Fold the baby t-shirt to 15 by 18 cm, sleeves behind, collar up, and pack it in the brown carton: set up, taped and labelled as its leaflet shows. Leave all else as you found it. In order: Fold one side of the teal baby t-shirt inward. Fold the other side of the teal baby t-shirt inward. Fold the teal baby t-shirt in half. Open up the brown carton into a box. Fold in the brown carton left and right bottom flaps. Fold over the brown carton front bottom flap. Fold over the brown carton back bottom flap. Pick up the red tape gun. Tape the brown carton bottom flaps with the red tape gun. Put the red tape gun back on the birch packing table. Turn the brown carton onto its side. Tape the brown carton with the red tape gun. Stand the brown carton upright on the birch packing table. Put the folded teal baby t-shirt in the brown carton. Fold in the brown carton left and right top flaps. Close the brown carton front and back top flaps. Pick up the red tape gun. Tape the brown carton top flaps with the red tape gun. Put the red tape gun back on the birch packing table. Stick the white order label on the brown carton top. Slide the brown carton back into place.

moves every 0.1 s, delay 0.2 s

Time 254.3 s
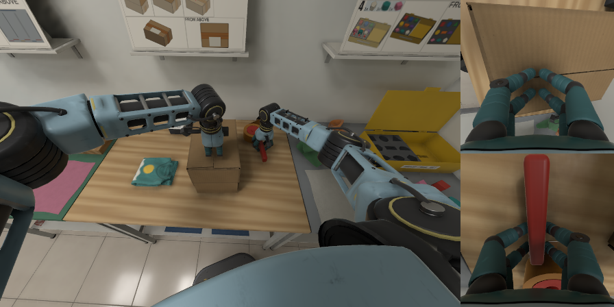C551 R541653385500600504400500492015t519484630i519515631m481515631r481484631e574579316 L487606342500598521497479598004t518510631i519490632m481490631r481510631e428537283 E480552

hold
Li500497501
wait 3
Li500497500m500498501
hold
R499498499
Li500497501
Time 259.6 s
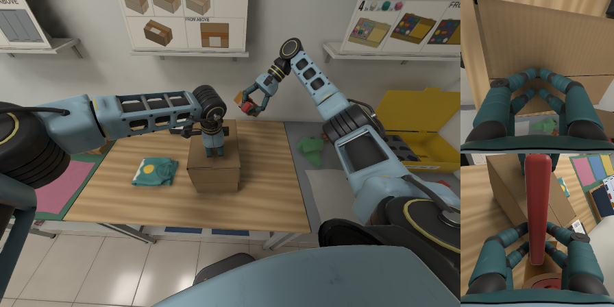C551 R517588378437572472427456551015t519484630i519515631m481515631r481483631e573564321 L487607342498598521489479597002t518510631i519492631m481490631r481510631e429537283 E480552

R487479505491510512500 L498505499500497500500i500492502m500495503
R488481506491510512500 L498505499500497501500
R487483506491510512500 L498505499500496501500
R486484506491510512500 L498505499500496501500i500493503
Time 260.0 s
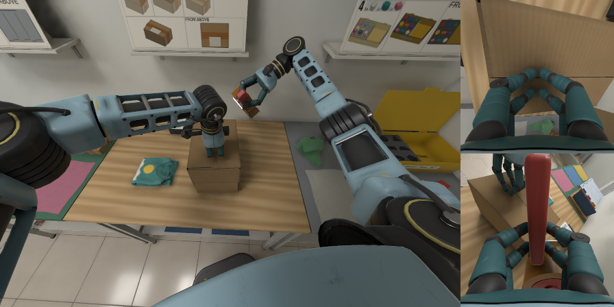C551 R512581380425560473439453564015t519484630i519515631m481515631r481483631e571564322 L487607342498598520486479597003t518510631i519491631m481490631r481510631e429537283 E480552

R484485506491509512500e495501501
R481486506491509511500e495502500 L498505499500498500500
R477488505491509511500
R473490505491510511500
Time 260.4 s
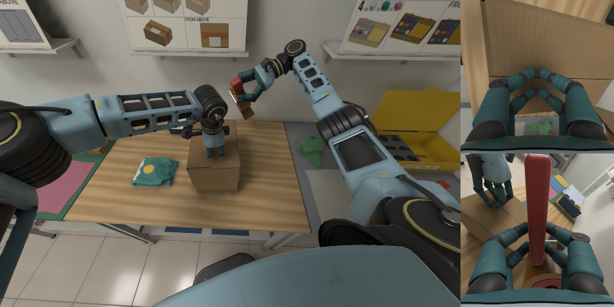C551 R508576383415546475453454575015t519484630i519515631m481515631r481483631e569565322 L487606342497598520483480596004t518510631i519490631m481489631r481510631e430537283 E480552

R471491505491510512500 Lm500496502
R471493505491510512500 L499506499500499501500
R471494505491510511500
R473496505491509510500
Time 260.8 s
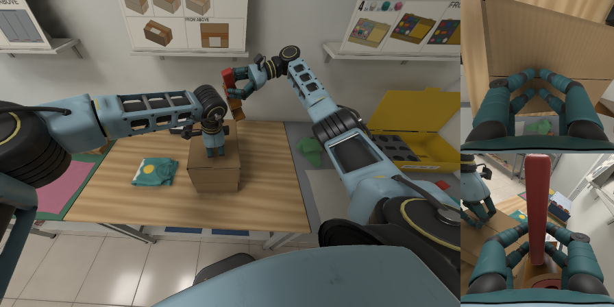C551 R499572385407532480468458585015t519484630i519515631m481515631r481483631e567567322 L487606342497598520482480596004t518510631i519490631m481489631r481510631e430537283 E480552

R475497505492509510500
R477499505493508509500 Lm500496502
R481499505494507509500
R483500504494507508500 Li500492502
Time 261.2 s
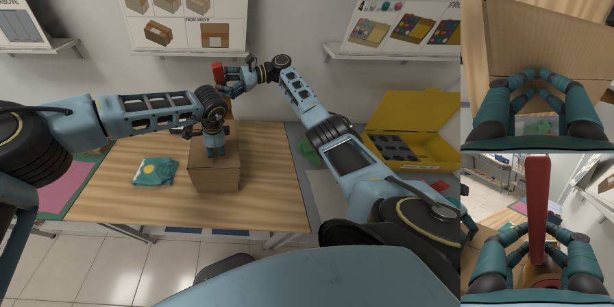C551 R490571387403519487481464591015t519484630i519515631m481515631r481483631e565572321 L487607342497598520482480596004t518510631i519490631m481490631r481510631e430537283 E480552

R486502504495506507500
R488503503495506506500
R490504502496505505500
R491505502497504505500 L498505500i500493503
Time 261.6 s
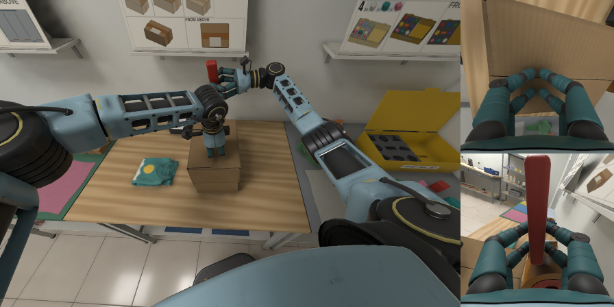C551 R485571389401510494491470595015t519484630i519515631m481515631r481484631e563576320 L487607342497598520482480596004t518510631i519490631m481490631r481510631e430537284 E480552

R493504501498503504500
hold
Lm500497502
hold
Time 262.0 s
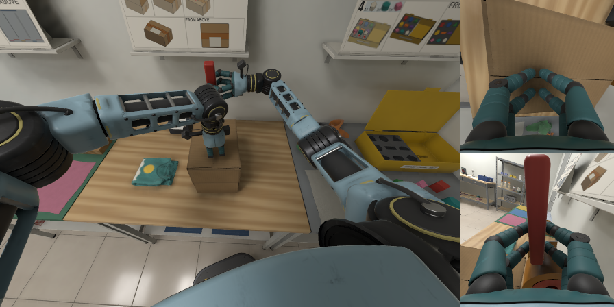C551 R482573390400504498497474596015t519484630i519515631m481515631r481484631e561579319 L487606342497598520482480596004t518510631i519489631m481489631r481510631e430537284 E480552

R499499499500500499500
hold
hold
hold
Li500494502
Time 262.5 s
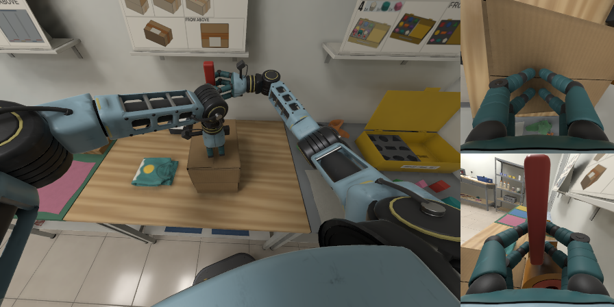C551 R482573390400504498497475597015t519484630i519515631m481515631r481484631e561579319 L487606342497598520482480596005t518510631i519489631m481489631r481510631e430537284 E480552

R499499498 Lm500498501
R499499497
R500499496
R500499495
R500499495
R500499495 Li500494502
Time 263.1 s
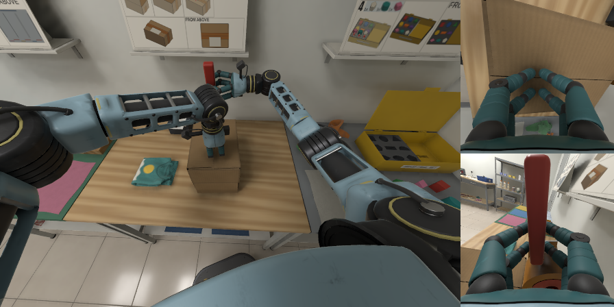C551 R482573390400504498497475597015t519484630i519515631m481515631r481484631e562579319 L487606342497598520482480596004t518510631i519490631m481490631r481510631e430537284 E480552

R500499495
R500499495
R499499494
R499499494500499501500 Li500495502m500499501
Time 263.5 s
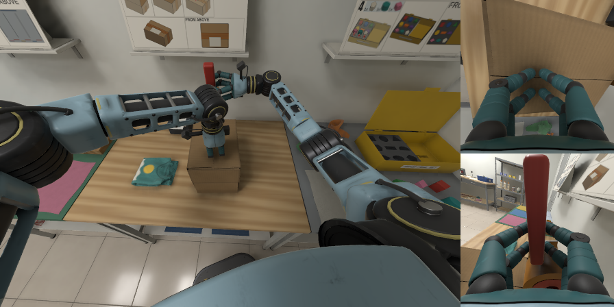C551 R482573388400504498497474597015t519484630i519515631m481515631r481484631e563581318 L487606342497598520482480596004t518510631i519490631m481490631r481510631e430537284 E480552

R499499494
R500499494
R499499494
R499499494
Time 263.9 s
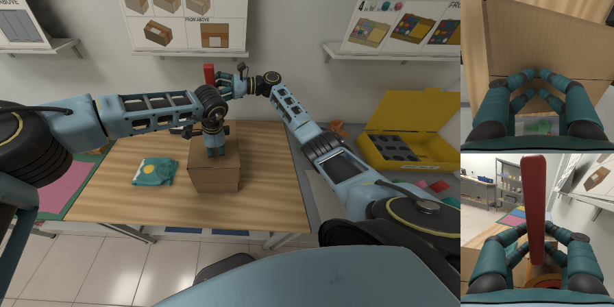C551 R482573387400504498497474596015t518483630i519515631m481515631r481484631e564582317 L487606342497598520482480596004t518510631i519490631m481490631r481510631e430537283 E480552

R499499494
R499499499500500500500 L499500499500500500500
hold
hold
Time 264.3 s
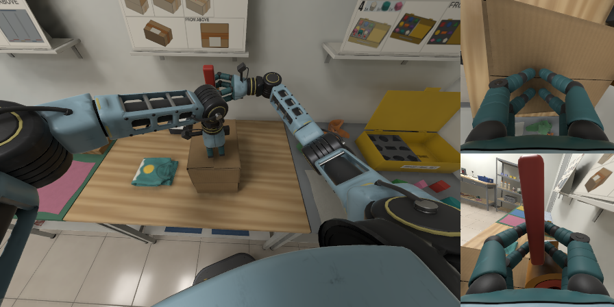C551 R482573386400504498497473596015t518483630i519514631m481516631r481484631e565583316 L487606342497598520482480596004t518510631i519490631m481490631r481510631e430537283 E480552

Li500496502
hold
Li500497501m500501500
R500498498499500500500
R500498500498499500500 Li500498501
R499497503497499500500
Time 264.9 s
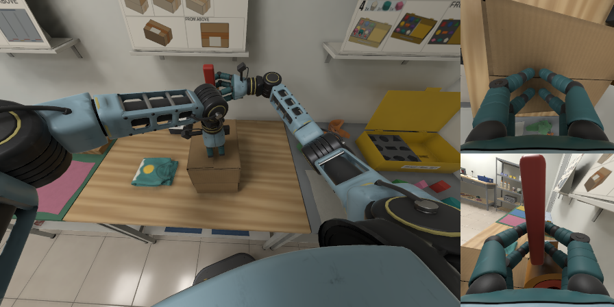C551 R482573386400504498497473596015t518483630i519515631m481515631r481484631e565582316 L487606341497598520482480596005t518510631i519489632m481489632r481510631e430536283 E480552

R499497506497500500500 Li500498501
R499497508496500500500 L499502499
R500498509496500500500 L499503499i500498500
R500497509496500500500
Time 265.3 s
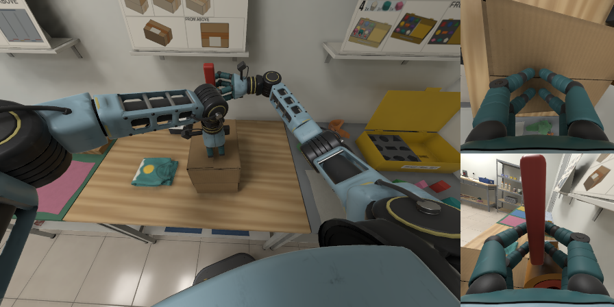C551 R482573388400503497496475597015t518483630i519515631m481515631r481484631e563581317 L487606341497598520482480596005t518510631i519489632m481490632r481510631e430536283 E480552

R499498508496500499500 Li500499500m500500499
R499498506496500499500 L499503499
R499498503495501499500 L499504499
R500499501495501500500
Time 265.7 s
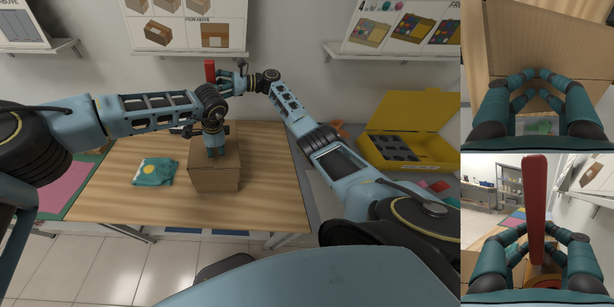C551 R482573391400503497496480598015t518483630i519515631m481515631r481484631e560578319 L487606341497598520482480596005t518510631i519489631m481490631r481510631e430537283 E480552

R500498499496501500500 L499504499m500499501
R500499499496500500500
R499498498495500500500 L499504499
R499499498495500499500 L499505499m500498501
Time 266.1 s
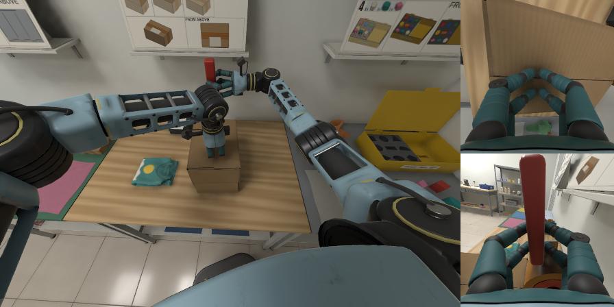C551 R482573393400504497497486599015t518483630i519514631m481515631r481484631e559576320 L487607341497598520482480596004t518510631i519490631m481491630r481510631e430537283 E480552

hold
R499499497496500500500t501523490i500464475m500461473r500537474 Lm500497502
Li500498502
Lm500496502
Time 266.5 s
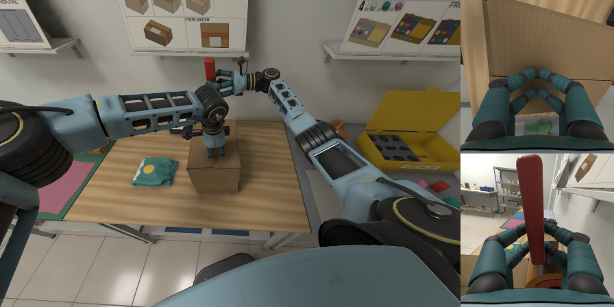C551 R482573393400504497497490599015t518483630i519514630m481516631r481485631e558576320 L487607341497598519482480596004t518510631i519490630m481491630r481510631e430537283 E480552

Lm500496502
hold
Lm500495502
Li500497502
R500498498
R500496498 Lm500494502
R500494498
R499492498
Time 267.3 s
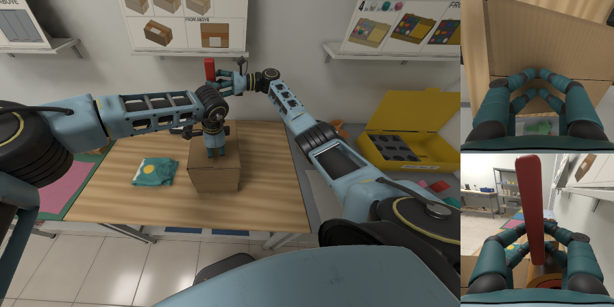C551 R482573393400503497497491600015t518483631i519514630m481516631r481485630e558576320 L487607341496598519482480596003t518510631i519491631m481492631r481510631e430537283 E480552

R499491498 Lm500493502
R499490497
R499490497 Li500497502m500493503
R499490497
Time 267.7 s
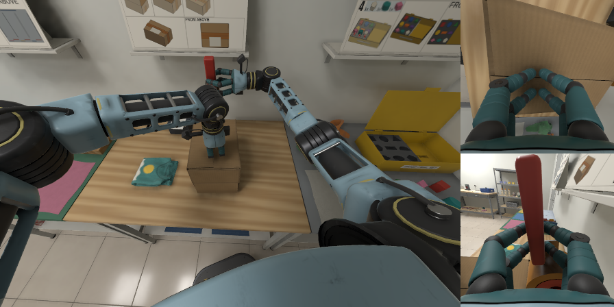C551 R482571393400503497497491600015t518483631i519514630m481516631r481485630e559576320 L487607341496598519482480596004t518510631i519490631m481491631r481510631e430537283 E480552

R499490498 Lm500493503
R500490498i500465476r500536475 Li500496503
R500489498
R500489497
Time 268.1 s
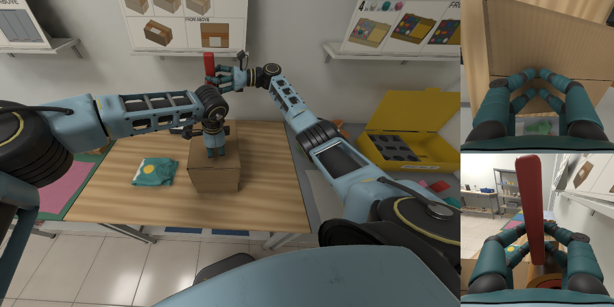C551 R482568393400503497497490599015t518483631i519514630m481516631r481485630e559575321 L487607341496598519482480596004t518510631i519490631m481491631r481510631e430537283 E480552

R499489498 Li500496502m500493502
R499490498
R499491498
R499492497 Lm500493502
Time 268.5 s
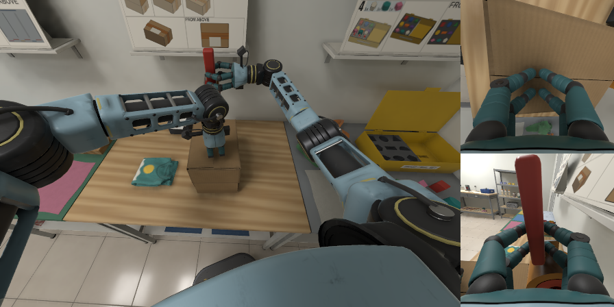C551 R482565393400503497497491600015t518483631i519514630m481516631r481485630e559574321 L487606341496598519482480596004t518510631i519490631m481490631r481510631e430537283 E480552

R500494497
hold
R500497498 Lm500493502
hold
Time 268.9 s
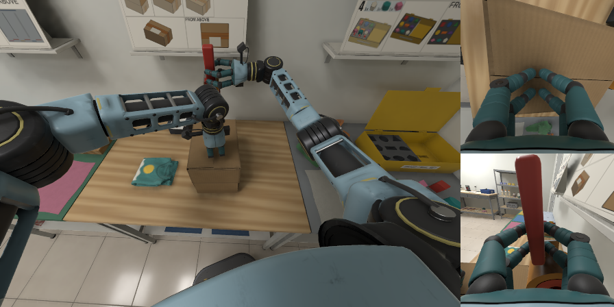C551 R482563393400503497497491600015t518483631i519514630m481516631r481485630e559573321 L487606341496598519482480596004t518510631i519490631m481490631r481510631e430537283 E480552

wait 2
R499498497
R499496496499500499500
R499494495500500499500
R500493494500500500500
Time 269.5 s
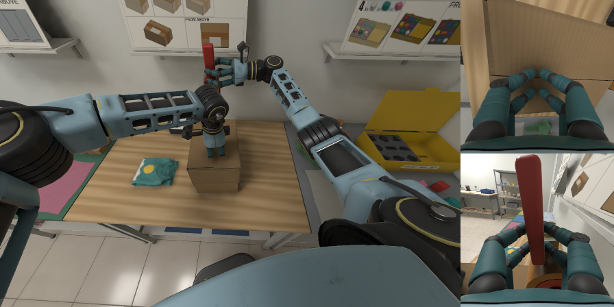C551 R482562393400503497497491600015t518483631i519514630m481516631r481485630e559573321 L487606341496598519482480596004t518510631i519490631m481490631r481510631e430537283 E480552

R500493493501499500500 Li500495501
R500492492501499500500
R500492491502499500500
R500492489502500500500 Lm500493503
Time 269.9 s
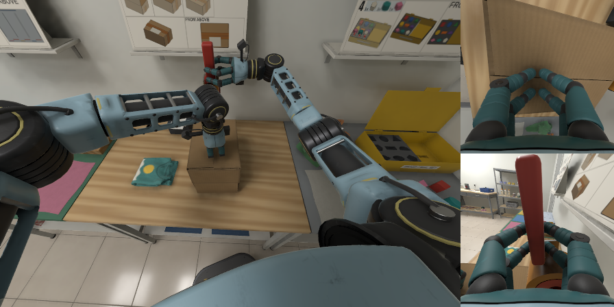C551 R482561392400504497497488599015t518483631i519514630m481516631r481485631e560573321 L487607341496598519482480596004t518510631i519490631m481490631r481510631e430537283 E480552

R500494488503500500500
R500495488503500500500 Li500496502
R500496488503500500500
R500497487503500500500
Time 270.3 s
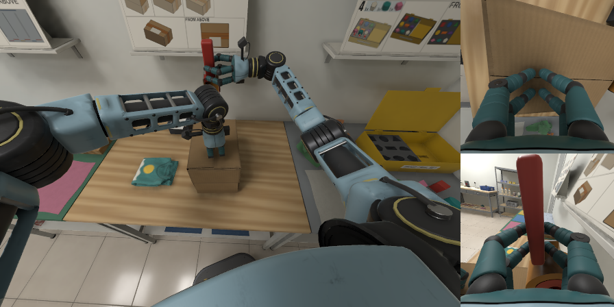C551 R483559389400504497497484599015t518483631i519514630m481516631r481485631e563575320 L487607342497598520482480596004t518510631i519490631m481490631r481510631e430537283 E480552

R500498486503500500500
R500498486503500500500e510505496 Lm500494503
R500499486503499500500e510504496
R500500487502499500500
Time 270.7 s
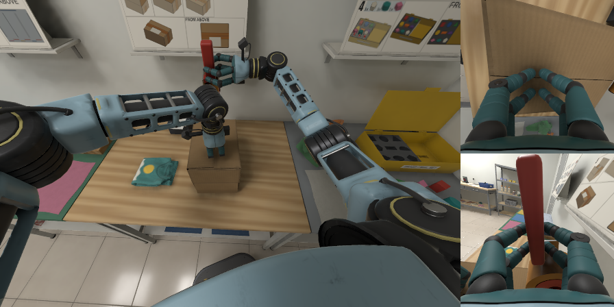C551 R483558386400504498497479598015t518483631i519514630m481516631r481485631e566578319 L487607342497598520482480596004t518510631i519490631m481490631r481510631e430537283 E480552

R500501486502499500500 Li500496502
R500501487502500500500
R500501487i499465477r499536475 Lm500493503
R500502487501500500500
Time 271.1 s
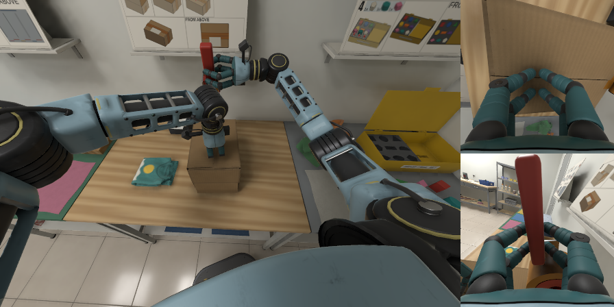C551 R483557382400504498497475597015t518483631i519514630m481516631r481485631e569579317 L487607342497598520482480596004t518510631i519490631m481490631r481510631e430537284 E480552

R499502487501500500500
R500502487502500500500 Li500495503
R500502487
R500502487501499500500
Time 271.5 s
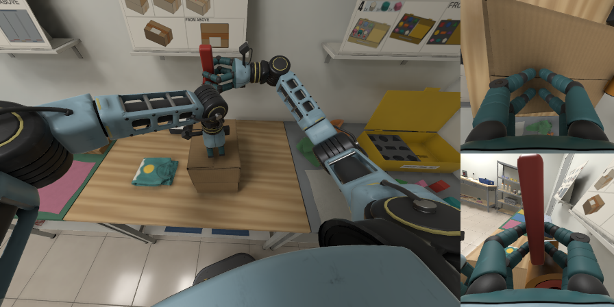C551 R483557378400503498497472596015t519483631i519514630m481516631r481485631e572582316 L487606342497598520482480596004t518510631i519490631m481490631r481510631e430537284 E480552

R499501488501499500500 Li500495502
R499501489
R499501491
R500501492500500500500
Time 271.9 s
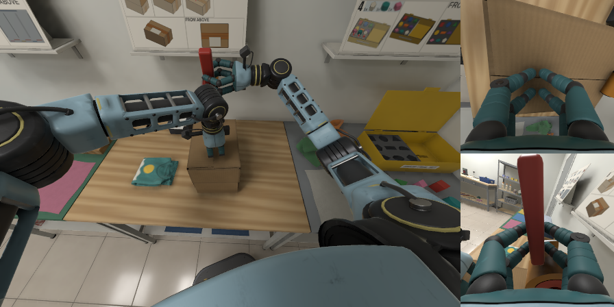C551 R483558374400503498497470595015t519483631i519514630m481516631r481485631e574583314 L487606342497598520482480596003t518510631i519490631m481490631r481510631e430537284 E480552

hold
Lm500492502
Li500494502
hold
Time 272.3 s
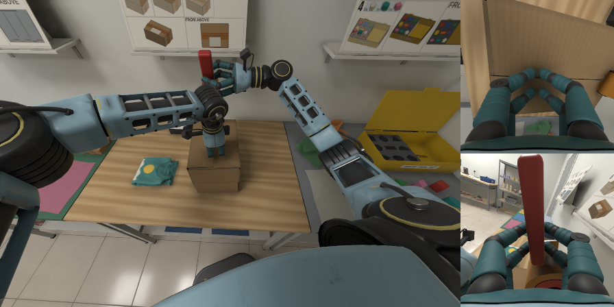C551 R483558371400503498497469595015t519483631i519514630m481516631r481484631e576584313 L487606342497598520482480596004t518510631i519490631m481490631r481510631e430537284 E480552

hold
L498500500500500499500
L497495499500501498500
L496490499500501497500m500493502
L494486499500502496500i500496501
L490488499500503494500i500502499m500503499
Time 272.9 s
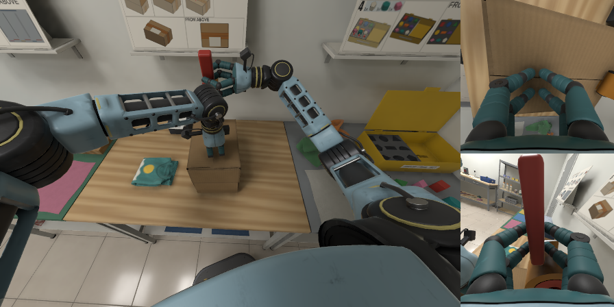C551 R483558371400503498497469595015t519483631i519514630m481516630r481484631e576584312 L487606342497598520482480596005t518510631i519489632m481487632r481510631e430537283 E480552

L486492500500504492500i500504498m500506498
L479498502500504490500
L473500503500504488500i500503499m500504499
L468501504500504488500
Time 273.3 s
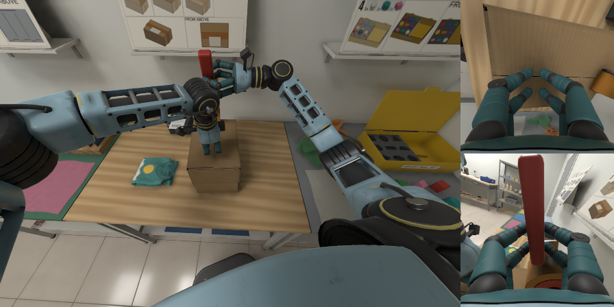C551 R483557371400503498497469595015t519483631i519514630m481516630r481484631e576584312 L484602342504598519484481597007t518510631i519487632m481486632r481510631e425536282 E480552

L466502504500505488500
L466503504499505488500
L468503503499505489500
L472504502500504489500
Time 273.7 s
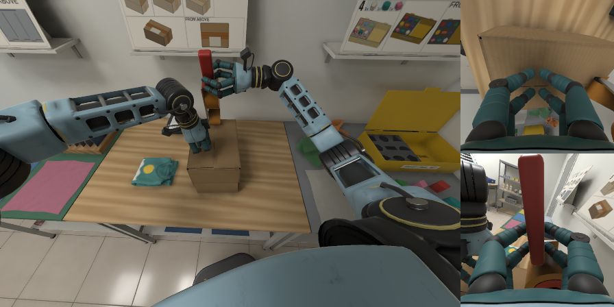C551 R483558371400503498497469595015t519483631i519514630m481516630r481484631e577584312 L476603343517597519486484598004t518510631i519490631m481489631r481510631e413539278 E480552

L476505502500504490500
L482510501500503492500
L487514500500502494500
L491517499500501496500
